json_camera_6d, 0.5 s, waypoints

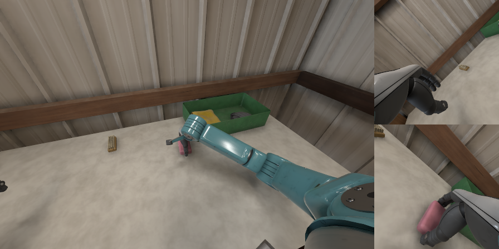R -13 99 670, 0 78 63, -19 -62 76, 80, tips 15 1 125, 21 96 126, 4 96 125. L -432 171 320, -8 47 88, 19 87 -45, 37, tips 15 -21 124, 21 -73 125, 4 -73 125. Base. Head -32 38. Camera 509, 0 -79 -62
{"right": {"position": [-0.013, 0.099, 0.670], "rotation": [-0.982, 0.118, -0.149, -0.190, -0.618, 0.762], "gripper": 0.080, "thumb": [0.015, 0.001, 0.125], "index": [0.021, 0.096, 0.126], "middle": [0.004, 0.096, 0.125]}, "left": {"position": [-0.432, 0.171, 0.320], "rotation": [0.978, -0.132, 0.162, 0.192, 0.873, -0.449], "gripper": 0.037, "thumb": [0.015, -0.021, 0.124], "index": [0.021, -0.073, 0.125], "middle": [0.004, -0.073, 0.125]}, "base": [0.000, 0.000, 0.000], "head": [-0.558, 0.664]}

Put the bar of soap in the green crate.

{"right": {"position": [-0.013, 0.082, 0.657], "rotation": [-0.982, 0.118, -0.149, -0.190, -0.619, 0.762], "gripper": 0.065, "thumb": [0.016, 0.019, 0.125], "index": [0.020, 0.083, 0.127], "middle": [0.004, 0.090, 0.125]}, "left": {"position": [-0.432, 0.171, 0.320], "rotation": [0.978, -0.132, 0.162, 0.192, 0.873, -0.449], "gripper": 0.038, "thumb": [0.015, -0.020, 0.124], "index": [0.021, -0.073, 0.125], "middle": [0.004, -0.073, 0.125]}, "base": [0.000, 0.000, 0.000], "head": [-0.556, 0.664]}
